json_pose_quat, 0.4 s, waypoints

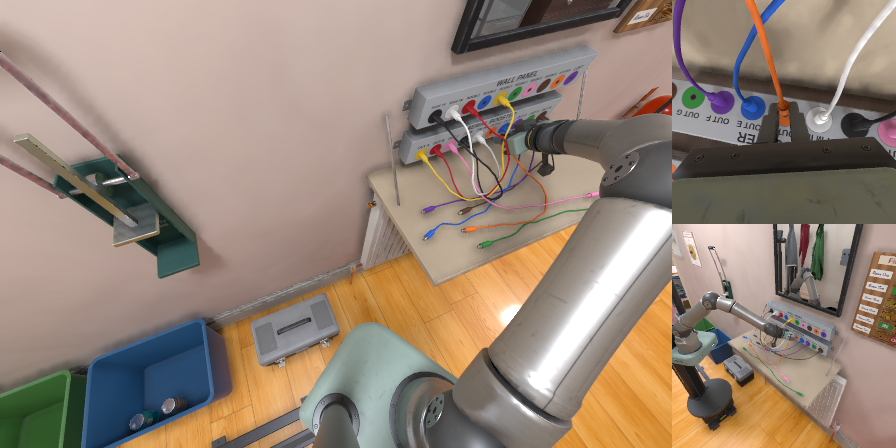R 786 152 957, 54 55 -64, -82 51 -26, 12. Camera -12 190 1475, 42 31 -85, 59 -81 0
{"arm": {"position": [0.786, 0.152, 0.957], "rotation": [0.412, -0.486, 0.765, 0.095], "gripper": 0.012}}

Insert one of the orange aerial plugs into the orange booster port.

{"arm": {"position": [0.793, 0.163, 0.956], "rotation": [0.412, -0.486, 0.765, 0.094], "gripper": 0.000}}
